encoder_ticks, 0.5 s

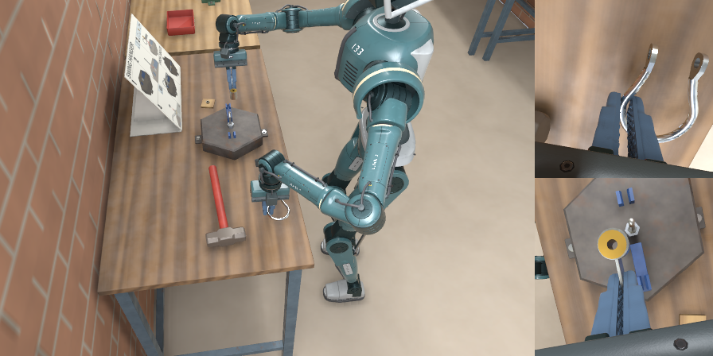R joints 63 33 -54 88 -98 96 -52, 503 -123 181, -5 34 -94, 98 18 1, 2. L joints 24 65 -44 118 59 -84 -36, 362 317 40, 5 1 -100, -98 -18 -5, 9. Torso joints 478. Base. Camera 334 1164 1138, 2 -67 -75, -100 -3 0
2765,2420,1429,3054,933,3137,1454,2,2322,2791,1545,3388,2722,1091,1634,9,478,0,0,2048

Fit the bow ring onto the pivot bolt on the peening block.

2748,2380,1403,3061,903,3106,1490,0,2364,2695,1503,3593,2353,1000,1833,0,479,0,0,2048
